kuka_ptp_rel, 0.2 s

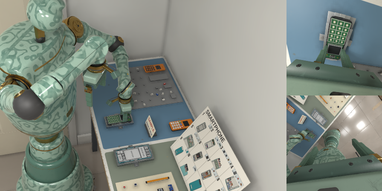R joints 138 36 -95 108 -92 123 -149, 347 -138 510, 0 0 -100, 0 -100 0, 110. L joints 41 47 -70 114 82 -103 -51, 343 207 36, -1 0 -100, -55 83 1, 41. Torso joints 391. Base. Camera 761 -1052 1465, -18 70 -69, 95 31 7

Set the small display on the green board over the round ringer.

L: PTP_REL {A1 -0.08, A2 0.08, A3 0.12, A4 -0.07, A5 -0.12, A6 0.34, A7 -0.32}
L: GRIP(37.6)
